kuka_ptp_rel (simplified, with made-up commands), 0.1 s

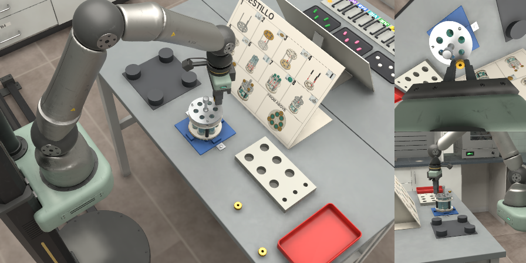R joints 35 22 27 110 -13 52 -156, 493 -103 978, 0 0 -100, 43 90 0, 21. Torso joints 506. Base. Camera -67 -767 2004, 35 47 -81, 81 -59 0

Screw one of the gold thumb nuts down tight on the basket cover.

PTP_REL {A1 -0.14, A2 0.25, A3 -0.08, A4 0.07, A5 -0.16, A6 -0.28, A7 0.19}
GRIP(14.9)
